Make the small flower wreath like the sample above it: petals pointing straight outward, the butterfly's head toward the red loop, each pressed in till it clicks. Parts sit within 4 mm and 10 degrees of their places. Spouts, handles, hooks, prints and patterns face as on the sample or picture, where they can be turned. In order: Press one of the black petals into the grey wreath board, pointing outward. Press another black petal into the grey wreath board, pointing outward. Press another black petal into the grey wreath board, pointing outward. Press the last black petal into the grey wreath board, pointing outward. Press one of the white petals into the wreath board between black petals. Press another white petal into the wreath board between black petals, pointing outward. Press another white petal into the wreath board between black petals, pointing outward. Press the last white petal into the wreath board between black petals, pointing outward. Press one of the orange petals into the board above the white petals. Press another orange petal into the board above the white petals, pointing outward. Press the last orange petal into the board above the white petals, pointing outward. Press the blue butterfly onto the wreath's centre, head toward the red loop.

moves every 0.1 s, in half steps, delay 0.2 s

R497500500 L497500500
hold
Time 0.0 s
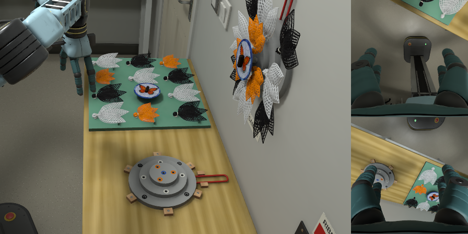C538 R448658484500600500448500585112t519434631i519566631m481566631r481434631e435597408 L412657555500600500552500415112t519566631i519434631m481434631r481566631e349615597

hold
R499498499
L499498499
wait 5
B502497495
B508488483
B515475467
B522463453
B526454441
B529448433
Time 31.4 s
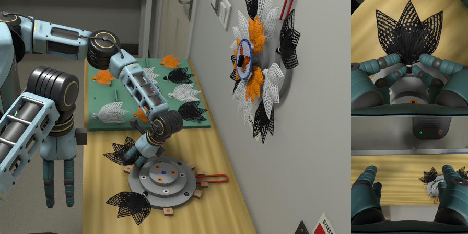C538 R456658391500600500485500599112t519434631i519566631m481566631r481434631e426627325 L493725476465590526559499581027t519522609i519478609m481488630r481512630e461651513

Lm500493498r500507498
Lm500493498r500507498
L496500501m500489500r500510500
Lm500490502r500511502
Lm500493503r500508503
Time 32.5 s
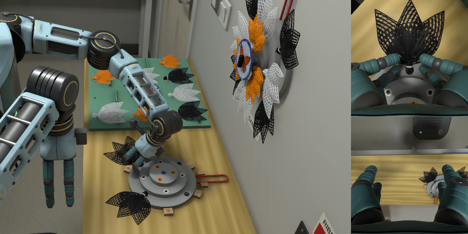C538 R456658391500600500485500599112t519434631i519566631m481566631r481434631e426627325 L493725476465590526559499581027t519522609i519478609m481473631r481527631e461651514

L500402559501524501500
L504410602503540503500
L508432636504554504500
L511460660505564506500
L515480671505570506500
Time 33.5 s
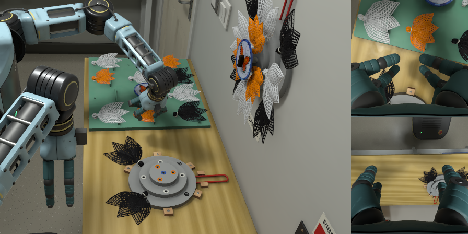C538 R456658391500600500485500599112t519434631i519566631m481566631r481434631e426627325 L499708522486588546596500529027t519522609i519478609m481473631r481527631e451636544

L534498677510586499500e417482587
L537500674510588499500e416490580
L539498673511592498500e409494575
L539498667510592496500
L536498662509594495500
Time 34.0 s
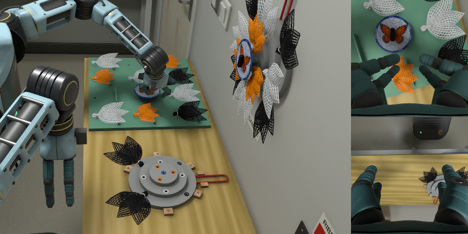C538 R456657391500600500485500599112t519434631i519566631m481566631r481434631e426627325 L508708558517585550594500467027t519522609i519478609m481473631r481527631e436633561

L532498654509594495500e403528556
L530498649509594492500
L525500643508594490500
L522500637508594490500
L514508628506590489500
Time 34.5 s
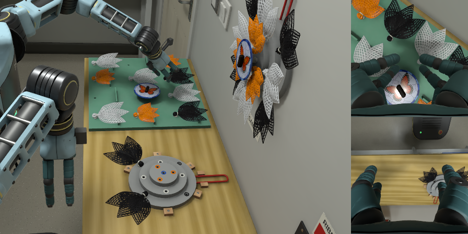C538 R456657391500600500485500599112t519434631i519566631m481566631r481434631e426627325 L516708586545583532558500418027t519522609i519478609m481473631r481527631e419637571

L510516618505584487500
L507530591505562487500
L504540561506538489500
L501534531
L498522513503508494500
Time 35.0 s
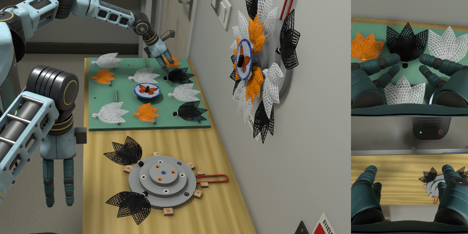C538 R456657392500600500485500599112t519434631i519566631m481566631r481434631e426627325 L518713603559580510516500401027t519522609i519478609m481473631r481527631e417644572

hold
hold
L497500500500500500500
hold
hold
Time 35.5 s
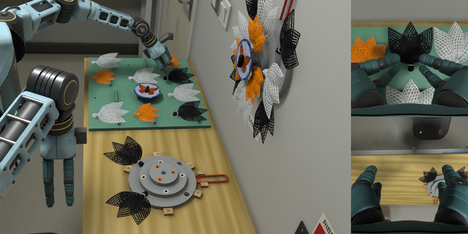C538 R456657391500600500485500599112t519434631i519566631m481566631r481434631e426627325 L518715604561579509514500401027t519522609i519478609m481473631r481527631e418646572

L500514497
L502528496500498500500
L502544496
L502548496
L499544496500498500500
L499532496
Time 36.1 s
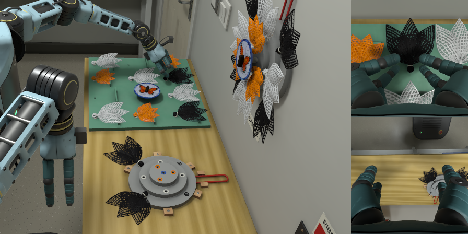C538 R456657391500600500485500599112t519434631i519566631m481566631r481434631e426627325 L519721604561579509515500401027t519522609i519478609m481473631r481527631e420648571

L497518497
hold
hold
hold
hold
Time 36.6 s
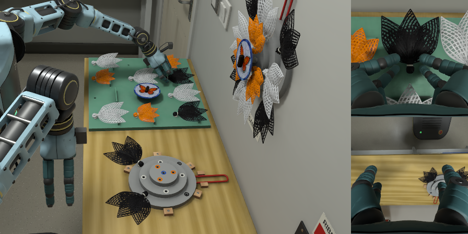C538 R456657391500600500485500599112t519434631i519566631m481566631r481434631e426627325 L519725604560579510516500401027t519522609i519478609m481473631r481527631e421650570

hold
hold
L499498496
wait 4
L499496499m500509501r500491501
Lm500514498r500486498
Lm500515497r500485497
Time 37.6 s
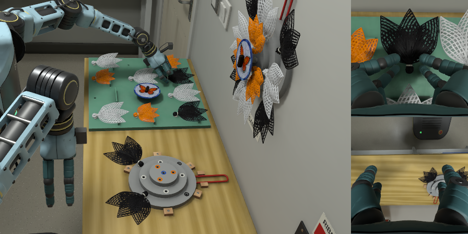C538 R456657391500600500485500599112t519434631i519566631m481566631r481434631e426627325 L519725603560579510516500401027t519522609i519478609m481476631r481524631e421650570

Lm500515496r500485496
Lm500514496r500486496
Lm500513497r500487497
Lm500513496r500487496
Lm500513495r500487495
L499500499
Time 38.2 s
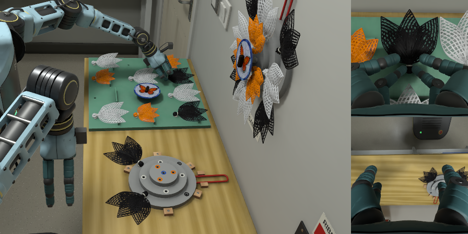C538 R456657391500600500485500599112t519434631i519566631m481566631r481434631e426627325 L519725603560579510516500401027t519522609i519478609m481489630r481511630e421650570

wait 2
L499480499
L499456496
L501418477500496500500
L504396451500492500500
Re501498501 L510400410500484500500e473434511
L516424372500476500500
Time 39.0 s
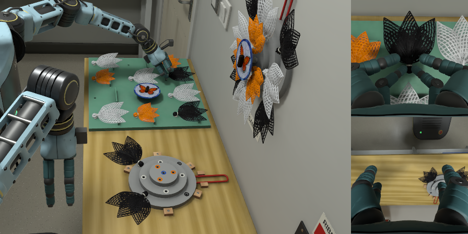C538 R456657392500600500485500599112t519434631i519566631m481566631r481434631e426627325 L519718602560579510516500401027t519522609i519478609m481489630r481511630e418645572

L520454347500470500500
L520476332501468499500
L522488325501468499500
L521492324500468497500
L521494324500466497500e586486454
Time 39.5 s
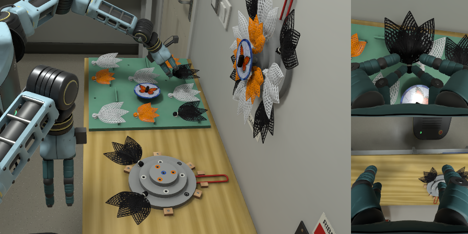C538 R456657391500600500485500599112t519434631i519566631m481566631r481434631e426627325 L522707577557580520532501405027t519522609i519478609m481489630r481511630e420637571

L518496324499466499500e598486441
L517498322499466499500e604486427
L515498324499468499500e609490412
L514498322499468499500
L512498324500468500500
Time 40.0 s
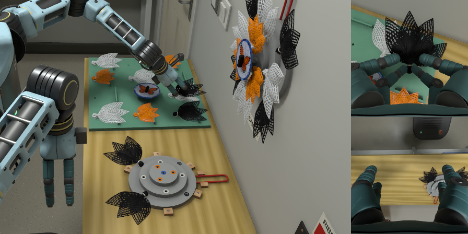C538 R456657391500600500485500599112t519434631i519566631m481566631r481434631e426627325 L526706543552579532552500415027t519522609i519478609m481489630r481511630e438634560

L511498322500468500500
L510500323500468500500
L510502323500468500500
L508508325499470499500
L506532340499472499500
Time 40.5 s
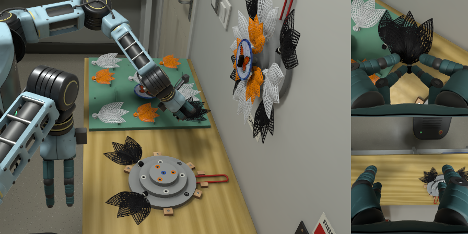C538 R456657391500600500485500599112t519434631i519566631m481566631r481434631e426627325 L529706507543579544571501429027t519522609i519478609m481489630r481511630e456636535

L504558361499476499500
L500570405
L497568446
L497546479
L497526494
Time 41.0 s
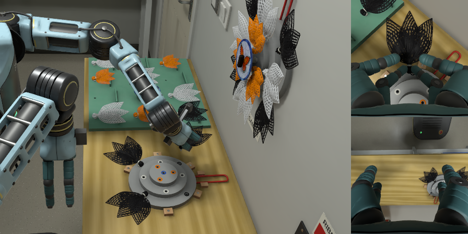C538 R456658391500600500485500599112t519434631i519566631m481566631r481434631e426627326 L530716482536579550580501441027t519522609i519478609m481489630r481511630e462646509

hold
L499502501500500500500
L499500501
hold
hold
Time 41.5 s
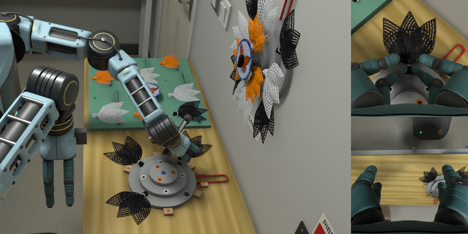C538 R456658391500600500485500599112t519434631i519566631m481566631r481434631e426627325 L530719481536579550581500441027t519522609i519478609m481489630r481511630e462649507

hold
L497504503
L497508503500500497500
L497512503
L497514503
L497514503
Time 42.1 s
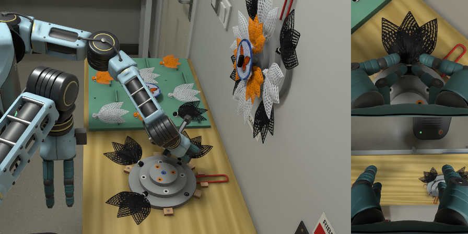C538 R456658391500600500485500599112t519434631i519566631m481566631r481434631e426627325 L530720481537579550581500441027t519522609i519478609m481489630r481511630e462649507

L497514503
L497516503
L499516501
L499516501
L499514501
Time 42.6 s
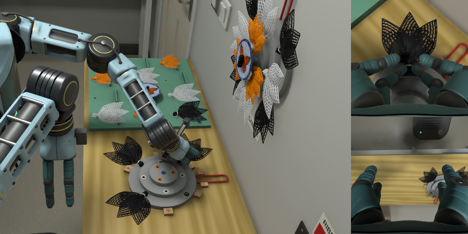C538 R456658391500600500485500599112t519434631i519566631m481566631r481434631e426627325 L530724481537578550581500441027t519522609i519478609m481489630r481511630e461651506

L499514501
L497516503
L499520501
L500522503
L500500503
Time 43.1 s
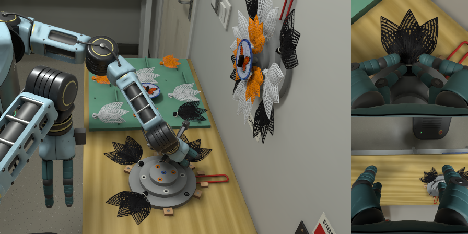C538 R456657391500600500485500599112t519434631i519566631m481566631r481434631e426627325 L530725481537578550581499441027t519522609i519478609m481488630r481511630e461652506

hold
hold
hold
hold
hold
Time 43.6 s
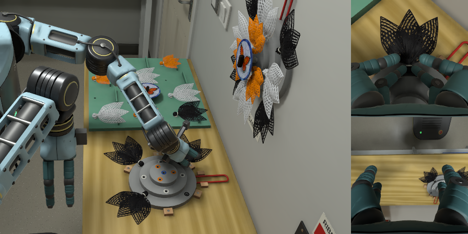C538 R456658391500600500485500599112t519434631i519566631m481566631r481434631e426627326 L530725481537579550581500441027t519522609i519478609m481488630r481511630e461652506

Lm500502499r500499499
Lm500491499r500508499
Lm500493498r500507498
Lm500493498r500507498
Lm500489500r500511500
L496498501m500491502r500510502
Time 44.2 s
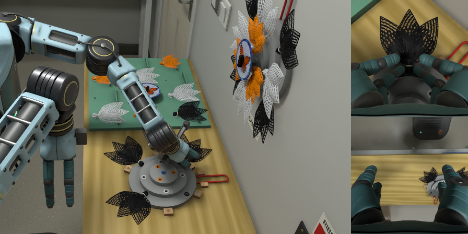C538 R456658391500600500485500599112t519434631i519566631m481566631r481434631e426627325 L530725481537579550581500441027t519522609i519478609m481481628r481518628e461652506

Lr500508503
Lm500497502r500504502
hold
Lm500500501
hold
hold
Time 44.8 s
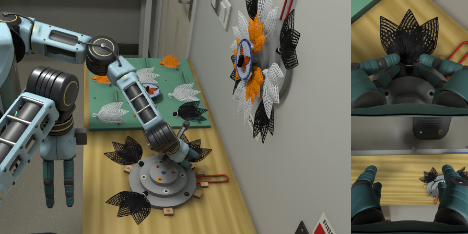C538 R456658391500600500485500599112t519434631i519566631m481566631r481434631e426627325 L530725481537578550581500441027t519522609i519478609m481473631r481527631e461652506

hold
hold
L497500506
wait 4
L497478500
L497452506499502501500
L497418527499508501500
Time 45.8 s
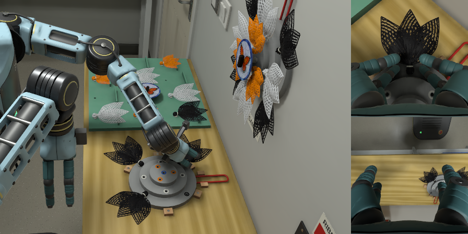C538 R456658391500600500485500599112t519434631i519566631m481566631r481434631e426627325 L530725482537578550581500441027t519522609i519478609m481473631r481527631e461652506

L500398557497518503500
L499408603496534504500
L499434642493548507500
L495464667492558510500
L490482679492564510500
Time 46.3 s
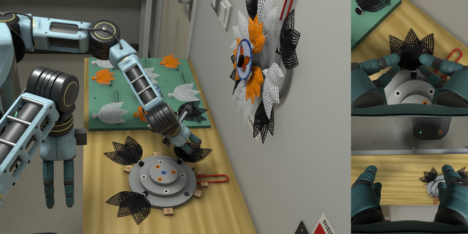C538 R456658391500600500485500599112t519434631i519566631m481566631r481434631e426627325 L531710494542580542571500430027t519522609i519478609m481473631r481527631e460640525

L486492681494566511500
L482498682494566511500
L479510676494562511500
L477524662495558510500e404508588
L482538619497542506500
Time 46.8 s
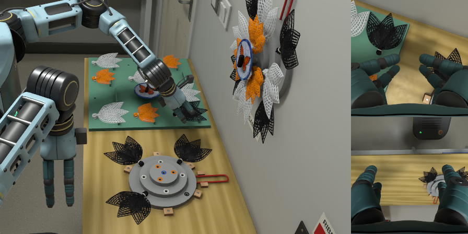C538 R456657391500600500485500599112t519434631i519566631m481566631r481434631e426627325 L529708524549585521539500408027t519522609i519478609m481473631r481527631e441637557

L488546576500526503500
L494536535
hold
hold
L497502500
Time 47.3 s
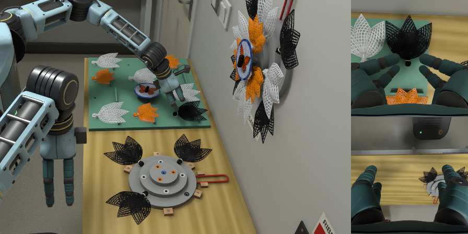C538 R456657391500600500485500599112t519434631i519566631m481566631r481434631e426627325 L527715543549587508517500401027t519522609i519478609m481473631r481527631e433639563

hold
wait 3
L499498499
L500498497
hold
hold
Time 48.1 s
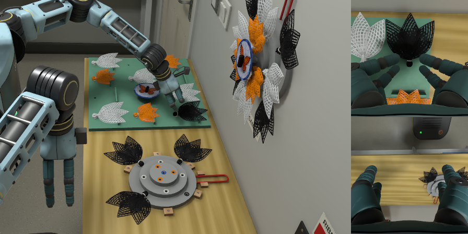C538 R456657391500600500485500599112t519434631i519566631m481566631r481434631e426627325 L527716543549587508517500401027t519522609i519478609m481473631r481527631e434639563

hold
L503514500500502500500
L507530502
L508546503
L506552503
L504544502
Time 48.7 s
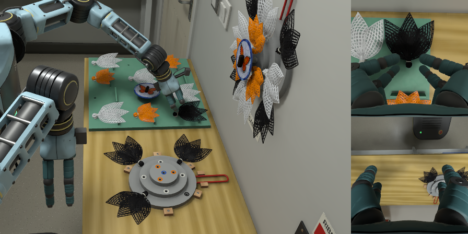C538 R456657391500600500485500599112t519434631i519566631m481566631r481434631e426627325 L528718543549587508516500401027t519522609i519478609m481473631r481527631e435641562

L500534500
hold
hold
hold
hold
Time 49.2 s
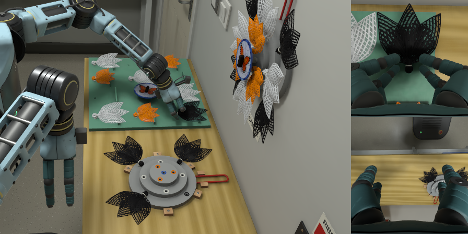C538 R456657391500600500485500599112t519434631i519566631m481566631r481434631e426627325 L529726543549587508516500401027t519522609i519478609m481473631r481527631e437644561

hold
Lm500510501r500492502
Lm500515498r500487499
Lm500515497r500486498
Lm500516496r500484496
Lm500514496r500486496
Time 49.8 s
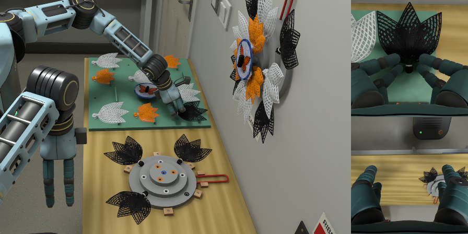C538 R456657391500600500485500599112t519434631i519566631m481566631r481434631e426627325 L529726543549587508516500401027t519522609i519478609m481486630r481516630e437644561

Lm500513496r500487496
Lm500515494r500485495
Lr500485494
hold
Lr500486494
hold
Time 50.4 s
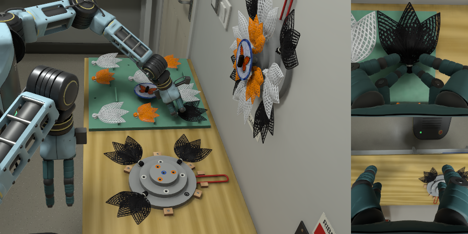C538 R456657391500600500485500599112t519434631i519566631m481566631r481434631e426627325 L529726543549587508516500401027t519522609i519478609m481489630r481512630e437644561

hold
L497480500
L499456496500502500500
L501422475500506500500
L505400446500512500500
L510404407500522500500
L514424370500530500500e533464470
L516454345500536500500
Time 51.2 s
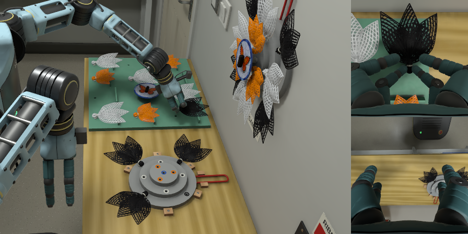C538 R456657391500600500485500599112t519434631i519566631m481566631r481434631e426627325 L530713537549587505511500401027t519522609i519478609m481489630r481512630e436639561

L518474332500540500500
L516488328500540500500
L515494327499542499500
L511498325499542499500
L508498325497542500500
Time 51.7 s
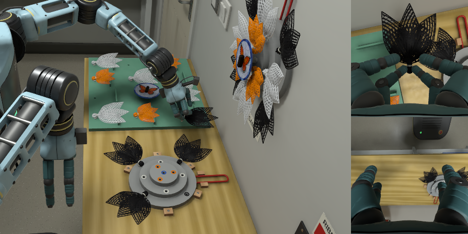C538 R456658391500600500485500599112t519434631i519566631m481566631r481434631e426627325 L533707509549587495489501401027t519522609i519478609m481489630r481512630e446636551

L508498325497540500500e555510409
L508498325499540499500e553514401
L507502326499542499500e549518393
L505510328499542499500e543528387
L503532340499538499500e532542387
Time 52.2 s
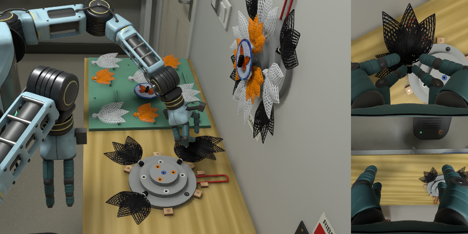C538 R456657391500600500485500599112t519434631i519566631m481566631r481434631e426627325 L535707475546587481462500407027t519522609i519478609m481489630r481511630e457638533

L501556361499534499500e525554388
L499568404
L500566446499514499500
L500548479
L499526496
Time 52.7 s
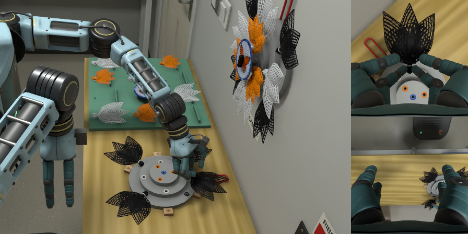C538 R456658391500600500485500599112t519434631i519566631m481566631r481434631e426627325 L536716446540587471442500419027t519522609i519478609m481489630r481511630e462647514

L497510500
L499502501499500499500
hold
hold
L497500503
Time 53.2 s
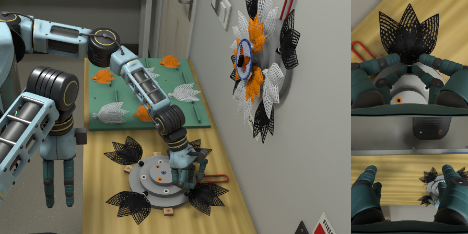C538 R456658391500600500485500599112t519434631i519566631m481566631r481434631e426627325 L536720445540587470441500419027t519522609i519478609m481489630r481512630e461649513

L497504503
L497508503
L497512503
L497514503
L497514503
